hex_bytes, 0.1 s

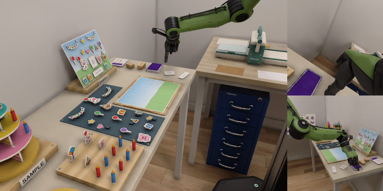R 129 464 1197, -8 99 8, 32 -5 94, 66, tips 16 -8 124, 15 102 125, 6 44 75, -10 40 66. Base. Camera 522, 0 51 86, 100 1 0

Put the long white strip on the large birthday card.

7D47C680781D82373B8618018187D78007E57E9800800800800800800800800800
